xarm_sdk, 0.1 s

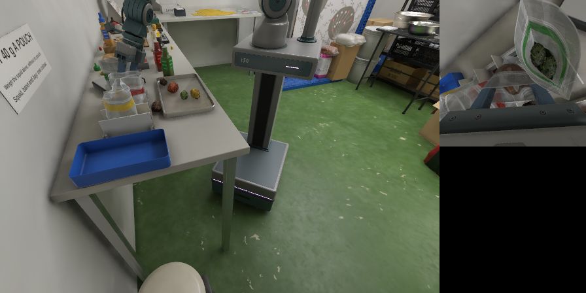R 529 -394 941, 38 -23 -90, -90 -30 -31, 66. Base. Camera 1029 191 1236, -69 -30 -66, -40 92 0
arm.set_servo_cartesian([529.4, -393.5, 940.9, -160.9, -18.6, -77.7])
arm.set_gripper_position(508)
base.move(0.0, 0.0, 0.0)

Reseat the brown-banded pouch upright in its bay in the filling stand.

arm.set_servo_cartesian([529.4, -393.5, 941.0, -160.9, -18.6, -77.7])
arm.set_gripper_position(520)
